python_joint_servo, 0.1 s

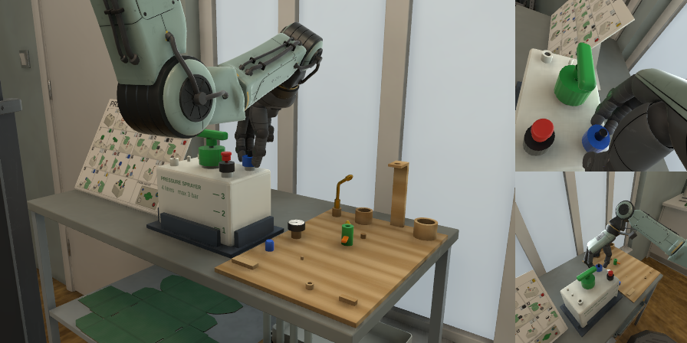R joints -60 12 95 34 -90 -48, 216 487 181, -11 -5 -99, -44 90 0, 35, tips 19 29 149, 31 83 150, 8 84 150, -13 48 80. Torso joints 813. Base. Camera 301 -458 385, -7 97 -24, 100 7 -1
arm.servo_j([-1.040, 0.217, 1.663, 0.592, -1.573, -0.844])
arm.gripper.move(0.035)
arm.move_thumb(0.019, 0.029, 0.149)
arm.move_index(0.031, 0.083, 0.150)
arm.move_middle(0.008, 0.084, 0.150)
arm.move_ring(-0.013, 0.048, 0.080)
torso.move(0.813)
base.move(0.000, 0.000, 0.000)

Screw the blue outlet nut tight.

arm.servo_j([-1.038, 0.337, 1.491, 0.667, -1.736, -1.135])
arm.move_index(0.031, 0.084, 0.150)
arm.move_middle(0.008, 0.084, 0.149)
arm.move_ring(-0.013, 0.049, 0.079)
